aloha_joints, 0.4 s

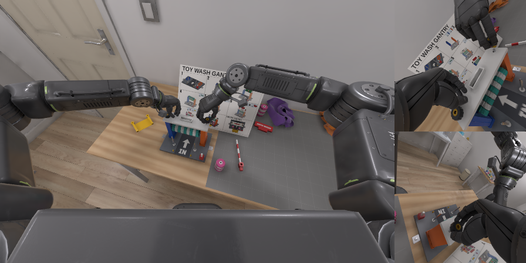R joints 85 37 -92 98 113 -60 -51, 465 -38 199, 0 -1 -100, -24 97 -1, 19, tips 13 22 104, 20 54 105, 5 54 105, -9 35 47, -18 35 43. L joints 94 48 -107 115 63 -45 40, 503 102 182, -1 0 -100, -78 63 0, 4, tips 12 -31 105, 20 -47 105, 5 -48 105, -8 -34 55, -18 -33 50. Torso joints 745. Base. Head 0 56. Camera 125 2 623, 55 0 -83, 1 -100 0
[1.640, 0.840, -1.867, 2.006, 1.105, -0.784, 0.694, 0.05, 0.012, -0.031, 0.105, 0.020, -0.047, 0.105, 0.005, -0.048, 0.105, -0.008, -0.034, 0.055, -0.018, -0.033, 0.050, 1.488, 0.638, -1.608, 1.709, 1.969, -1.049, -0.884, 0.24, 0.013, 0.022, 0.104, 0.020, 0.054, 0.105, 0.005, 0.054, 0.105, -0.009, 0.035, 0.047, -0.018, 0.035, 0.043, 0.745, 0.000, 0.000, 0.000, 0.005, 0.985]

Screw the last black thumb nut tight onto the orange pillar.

[1.639, 0.840, -1.867, 2.005, 1.106, -0.783, 0.693, 0.05, 0.012, -0.031, 0.104, 0.020, -0.047, 0.105, 0.006, -0.048, 0.105, -0.008, -0.034, 0.056, -0.018, -0.033, 0.050, 1.465, 0.628, -1.608, 1.697, 1.963, -1.036, -0.901, 0.05, 0.014, 0.034, 0.101, 0.019, 0.047, 0.103, 0.005, 0.047, 0.103, -0.009, 0.035, 0.047, -0.018, 0.035, 0.043, 0.745, 0.000, 0.000, 0.000, 0.006, 0.985]
